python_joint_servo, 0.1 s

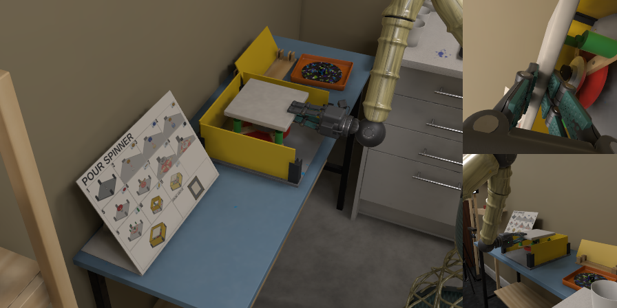R joints 136 15 33 136 -164 -92 56, 709 -72 132, 100 -4 2, 2 -1 -100, 16. Torso joints 460. Base. Camera 331 1327 1173, 30 -71 -64, -92 -38 -1
arm.servo_j([2.380, 0.260, 0.584, 2.380, -2.866, -1.611, 0.977])
arm.gripper.move(0.016)
torso.move(0.460)
base.move(0.000, 0.000, 0.000)

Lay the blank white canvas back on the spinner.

arm.servo_j([2.371, 0.207, 0.544, 2.375, -2.864, -1.627, 1.040])
arm.gripper.move(0.000)
torso.move(0.461)
